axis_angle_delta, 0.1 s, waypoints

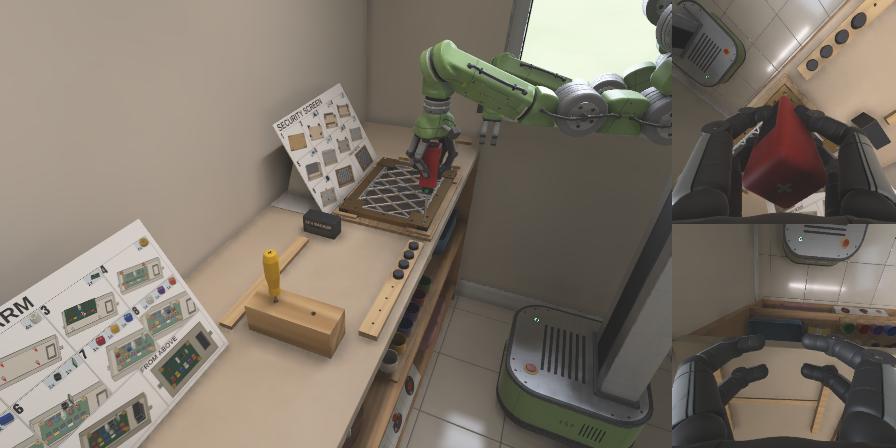R 460 -195 70, 0 0 -100, -10 100 0, 36, tips 18 -26 131, 18 26 131, -18 26 131, -18 -26 131. L 533 325 194, 0 0 -100, 71 71 0, 20, tips 20 18 145, 18 -18 144, -18 -16 145, -18 17 144. Base. Camera 320 1267 676, 37 -74 -56, -90 -44 -3

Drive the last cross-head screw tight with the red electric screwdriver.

right position: 0.0 0.0 0.0; rotation: -0.55 0.21 0.81 0.4; gripper: 3.6; thumb: 0.0 0.0 0.1; index: 0.0 0.0 0.0; middle: 0.0 0.0 0.0; ring: 0.0 0.0 0.0
left position: -0.1 0.0 -0.1; rotation: -0.66 -0.14 -0.74 0.7; gripper: 0.6; thumb: -0.2 -2.1 -1.0; index: 0.5 3.2 -1.7; middle: 0.5 3.1 -1.8; ring: 0.5 -3.2 -1.8
base: 0.0 0.0 0.0
